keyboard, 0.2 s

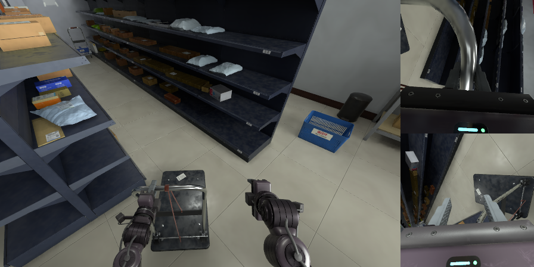R 188 545 315, 0 71 70, 0 70 -71, 60. L -198 619 382, 1 19 98, 0 -98 19, 23. Base. Head 0 40. Camera 1416, 0 65 76, 100 0 0

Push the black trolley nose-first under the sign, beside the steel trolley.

L> x23 B 19 -51 3.2
